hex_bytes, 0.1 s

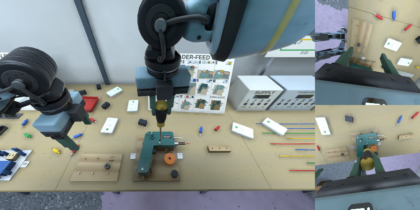R 11 244 224, 0 100 0, 100 0 10, 31. L -235 319 196, 0 100 0, -1 0 100, 80. Base. Head 0 45. Camera 497, 0 71 71, 100 0 0

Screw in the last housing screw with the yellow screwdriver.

8037F97FE800803543FF280080080080080080046A800800800800800
